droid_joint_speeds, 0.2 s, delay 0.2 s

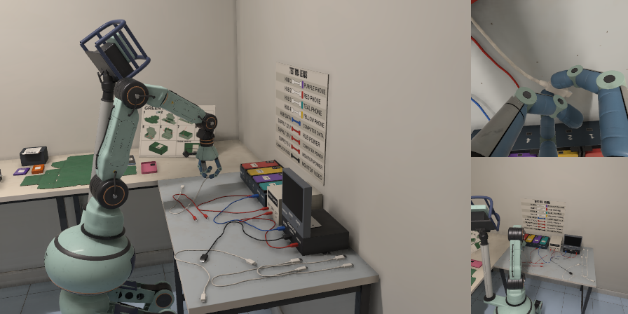R joints -21 -1 111 -4 58 -32, 378 134 69, -1 1 -100, 58 81 1, 20, tips 0 28 102, 13 3 133, -13 4 133. Torso joints 74. Base. Camera 89 -1595 710, 22 93 -30, 97 -24 -2

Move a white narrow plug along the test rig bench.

[0.04, 0.12, 0.07, -0.02, -0.18, 0.47, 0.96, 0.000, 0.000, 0.000, 0.000, 0.000, 0.000, 0.000, 0.000, 0.000, 0.000, 0.000, 0.000, 0.00]
